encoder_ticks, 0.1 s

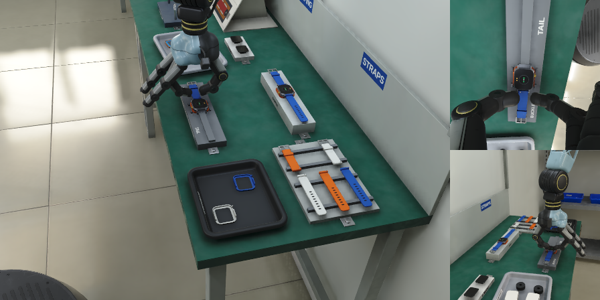R joints 13 54 23 107 -42 28 -122, 688 53 43, 0 0 -100, -95 32 0, 17, tips 0 -21 158, 30 125 157, 0 19 160, -30 124 157. Torso joints 608. Camera 183 -830 712, 43 63 -64, 84 -55 2
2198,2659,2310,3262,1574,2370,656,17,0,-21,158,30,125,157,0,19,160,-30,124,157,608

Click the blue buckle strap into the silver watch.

2197,2662,2308,3261,1572,2367,657,10,0,-19,158,30,124,157,0,14,160,-30,124,157,608
